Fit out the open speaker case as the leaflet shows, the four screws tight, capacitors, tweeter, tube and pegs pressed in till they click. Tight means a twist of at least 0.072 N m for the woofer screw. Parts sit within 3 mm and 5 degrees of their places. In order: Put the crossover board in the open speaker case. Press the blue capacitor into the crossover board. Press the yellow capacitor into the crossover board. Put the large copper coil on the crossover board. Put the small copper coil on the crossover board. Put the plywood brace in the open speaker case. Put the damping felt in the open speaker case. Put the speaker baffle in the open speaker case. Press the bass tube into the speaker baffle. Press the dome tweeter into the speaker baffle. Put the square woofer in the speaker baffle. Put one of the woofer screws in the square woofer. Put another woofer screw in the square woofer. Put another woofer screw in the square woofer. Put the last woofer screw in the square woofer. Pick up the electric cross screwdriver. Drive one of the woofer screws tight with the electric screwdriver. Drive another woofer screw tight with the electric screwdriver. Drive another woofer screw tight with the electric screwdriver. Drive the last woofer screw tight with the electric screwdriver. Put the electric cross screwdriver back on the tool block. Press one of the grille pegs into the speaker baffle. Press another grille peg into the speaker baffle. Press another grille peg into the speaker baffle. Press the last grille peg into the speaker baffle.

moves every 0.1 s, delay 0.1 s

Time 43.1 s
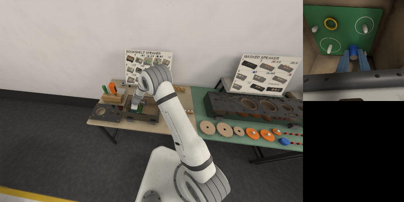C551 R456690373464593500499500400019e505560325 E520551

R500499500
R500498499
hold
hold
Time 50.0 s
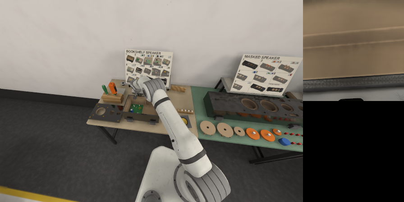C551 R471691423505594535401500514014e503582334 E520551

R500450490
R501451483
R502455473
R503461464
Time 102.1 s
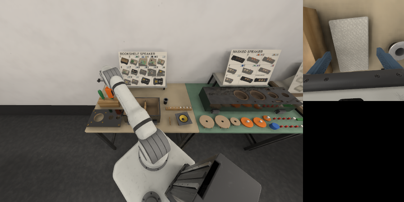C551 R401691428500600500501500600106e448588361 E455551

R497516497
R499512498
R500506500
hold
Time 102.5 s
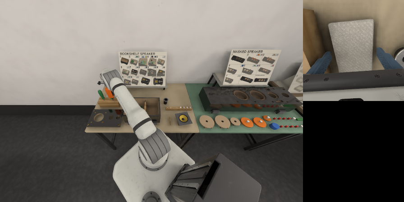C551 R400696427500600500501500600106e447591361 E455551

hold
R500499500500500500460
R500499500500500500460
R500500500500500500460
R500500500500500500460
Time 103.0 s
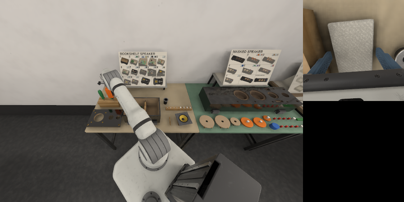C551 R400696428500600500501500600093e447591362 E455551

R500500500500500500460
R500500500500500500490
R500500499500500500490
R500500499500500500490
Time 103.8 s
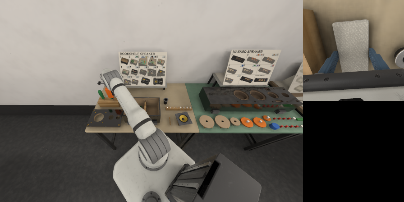C551 R400696428500600500501500600069e447591361 E455551

R500500500500500500490
R500501500500500500490
R500501500500500500490
R500501500500500500490
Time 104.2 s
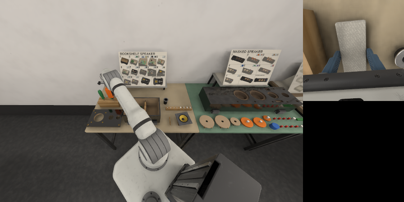C551 R400696428500600500501500600057e447591362 E455551

R500501500500500500490
R500501500500500500490
R500499500500500501490
R500490499500500501490
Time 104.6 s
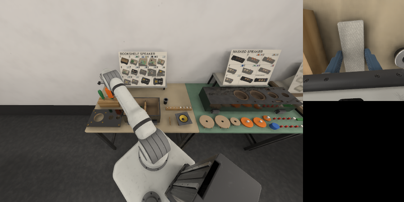C551 R400696428500600500501500600050e447591362 E455551

R501478499500500500490
R500463500
R500454500
R500445499
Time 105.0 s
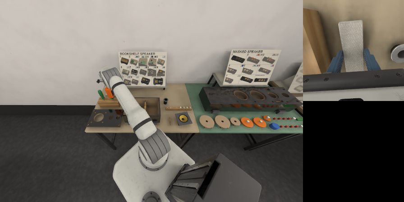C551 R400686428500600500501500600047e448582360 E455551

R501441499500500500490
R501439499
R501440499
R501440499
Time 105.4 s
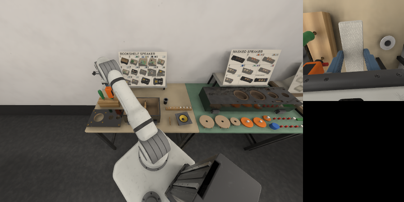C551 R400663427500600500501500600046e451569355 E455551

R503441497
R512446494500498500500
R522454489500494500500
R536469482499488500500
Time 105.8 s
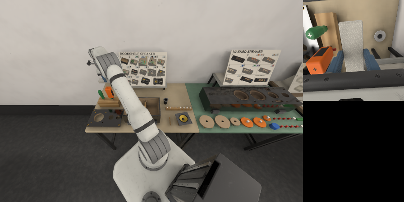C551 R403640426500600501499499600046e456556350 E455551

R546483477499484499500
R552495475500482499500
R553499474500482500500
R553503473500482500500
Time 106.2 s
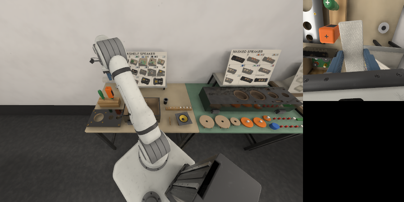C551 R421634417500600501477499597046e468540341 E455551

R553505473500482499500
R550507474500482499500
R546508476499482499500
R543510477499481499500
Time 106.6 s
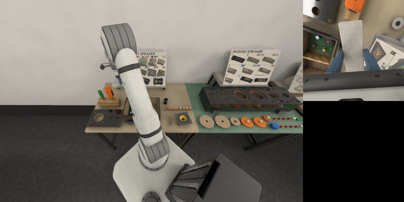C551 R442636406499600501453499588046e479530333 E455551

R541511478500480499500
R540512477500479499500
R540513477500480500500
R540515477500480500500
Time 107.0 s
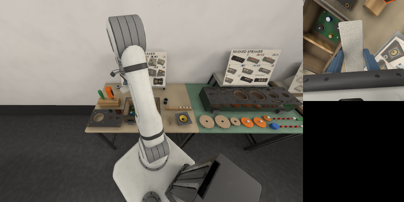C551 R458641397500600500430500572046e486525327 E455551

R540515477500480499500
R540515476500479499500
R540515476500479499500
R540516477500480499500
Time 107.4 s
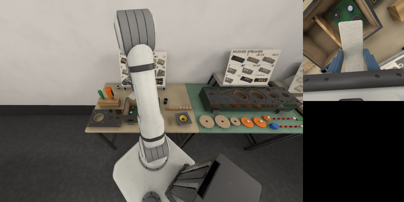C551 R474647388499600500413499549046e492522323 E455551

R540516477500480499500
R540515477500480499500
R540515477500479500500
R537518478500479499500
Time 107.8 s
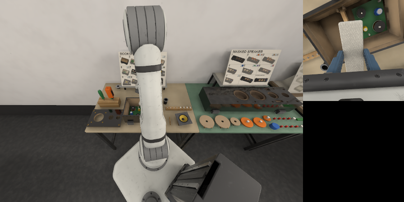C551 R490653378500600501403500523046e499520321 E455551

R533521480500481499500
R522523486500488499500
R512522493
R504515498
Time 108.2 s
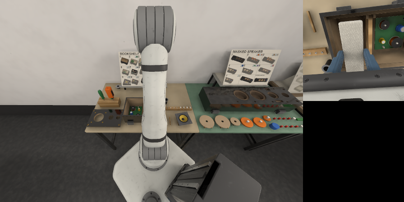C551 R501662371500600501400500502046e502522326 E455551

hold
R500500500500500500500
R500499500
hold
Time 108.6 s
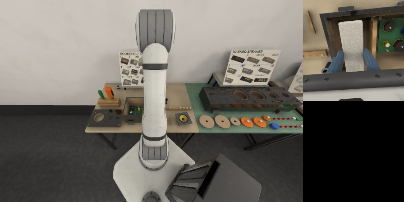C551 R502664371500600500400500501046e503523327 E455551

R500504500
R499512500500499500500
R499523500
R499534501
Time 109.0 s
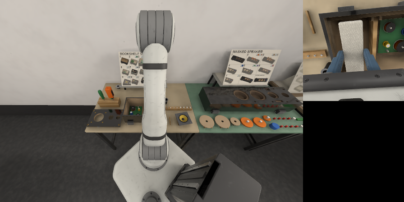C551 R502668371500600500400500500046e502526332 E455551

R500539500
R500538500
R500532500
R500524500
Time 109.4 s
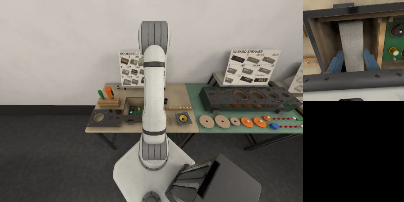C551 R502682371500600500400500500046e502535345 E455551

R500515500
hold
hold
hold
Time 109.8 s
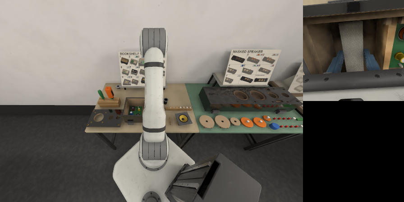C551 R502688371500600500400500500046e502538349 E455551

hold
R500500501
hold
R500500501
hold
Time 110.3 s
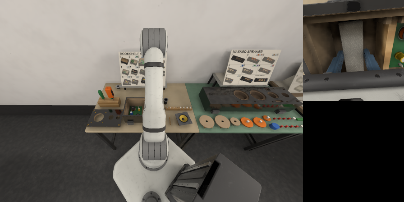C551 R502688371500600500400500500046e502538349 E455551

hold
hold
R500499500500500500520
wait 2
R500500500
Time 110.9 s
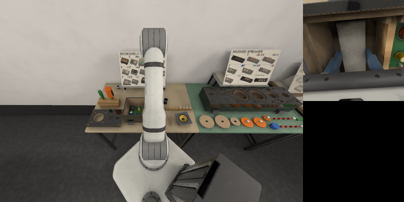C551 R502688371500600500400500500063e502538349 E455551

hold
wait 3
R500490500
R500478500
R500464500
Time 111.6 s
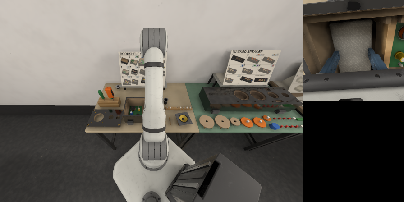C551 R502685371500600500400500500066e502535345 E455551

R499458499500500500496
R493460498
R484468497
R468479496
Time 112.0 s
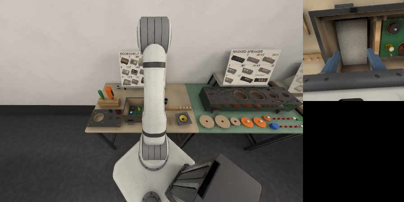C551 R500670371500600501400500500062e501525331 E455551

R453486495
R444493493
R441497493
R441501493
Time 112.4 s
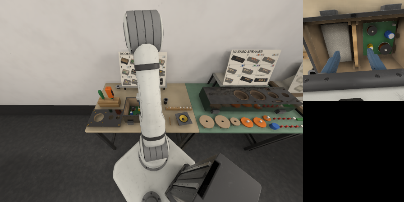C551 R482665369501600501400501500062e490523326 E455551

R440502493
R440502493
R441502493
R441502493
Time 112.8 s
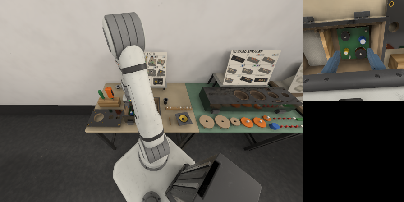C551 R458665366501600501400501500062e478526325 E455551

R440502493
R440502493
R441503493
R441505493
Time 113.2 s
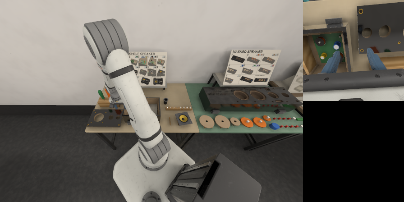C551 R435666363501600501400501500062e465529324 E455551

R441508493
R444515493
R448523494
R459535495499500501500
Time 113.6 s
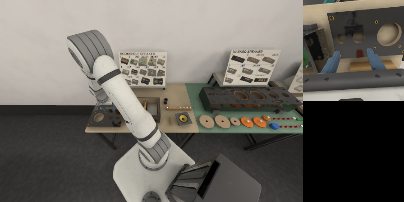C551 R412670361501600501400501500062e451538325 E455551

R470542497
R484539499
R493530500
R499516500
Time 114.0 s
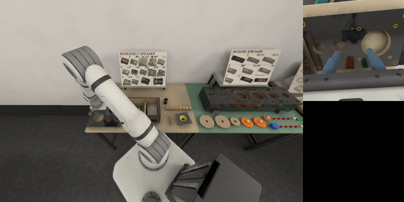C551 R401685359501600500400501500062e441549329 E455551

R501506500
hold
hold
hold
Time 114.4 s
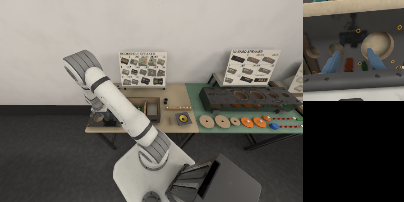C551 R401688359500600500400500500062e441550329 E455551

R501506500
R502512500500501500500
R502518500
R501519500
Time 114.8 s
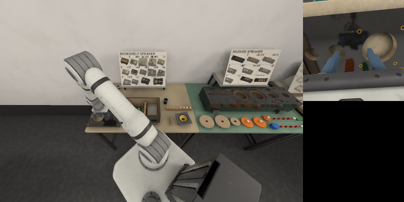C551 R402692359500600500400500501062e439553331 E455551

R501517500
R500512500
R500507500
hold
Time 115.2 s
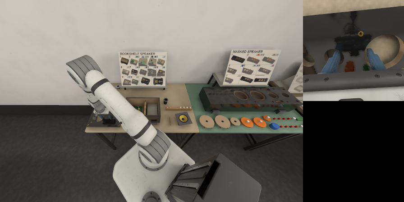C551 R402698359500600500400500501062e437557332 E455551

hold
R500499500500500501460
R500499500500500500460
R500500500500500500460
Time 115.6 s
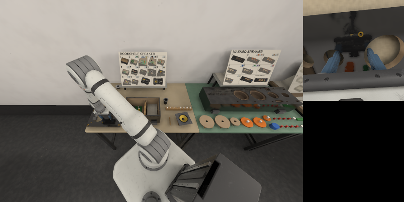C551 R402698360500600500400500501058e437556333 E455551

R500500500500500500460
R500500500500500500460
R500500500500500500490
R500500500500500500490
R500500500500500500490
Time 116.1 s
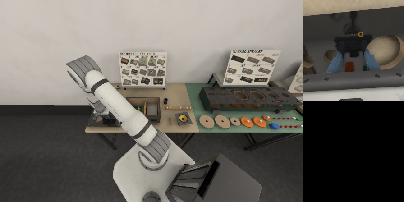C551 R402698359500600500400500501046e437557333 E455551

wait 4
R500490500
R500479500
R501463500
R502452500
R503445500
